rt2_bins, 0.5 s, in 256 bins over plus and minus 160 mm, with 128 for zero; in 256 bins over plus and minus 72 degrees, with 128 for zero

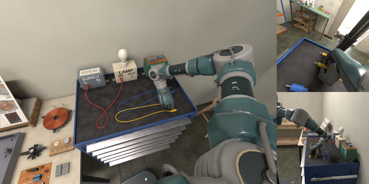R 389 -365 956, -6 -26 -96, -98 19 1, 1, tips 18 34 106, 19 57 107, 7 44 69, -9 40 61, -21 40 55. Base. Head -25 52. Camera 123 -37 1566, 56 -26 -79, -42 -91 0

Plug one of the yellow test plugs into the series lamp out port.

0 128 128 143 128 128 128 255 128 126 130 127 131 130 128 129 124 127 129 126 127 129 126 128 128 128 128 128
